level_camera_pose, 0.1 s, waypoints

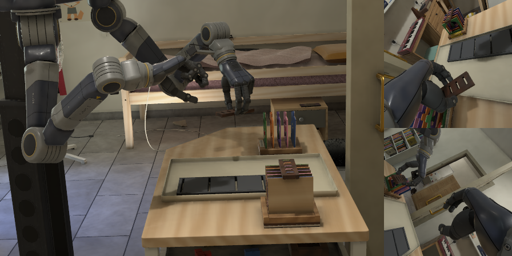R -5 334 1555, 76 64 9, 46 -63 63, 36, tips 15 21 124, 24 72 126, 6 72 126, -10 40 66, -21 39 60. L 100 445 1786, 0 100 0, -51 0 86, 32, tips 15 -21 124, 24 -68 125, 6 -68 125, -10 -42 56, -22 -41 51. Base. Camera 1446, -1 27 96, 100 6 0
R499584639576564509546437563036t500500500i500500500m500500500r500500500l500500500 L525611697500600500449500586032t500500500i500500500m500500500r500500500l500500500 B500500500

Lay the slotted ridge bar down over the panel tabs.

R499584639575565509546438564036m500501500l501500500 L540609704500600500476500597017t501492498i499504499m500504499r500501501l501500500 B500501500
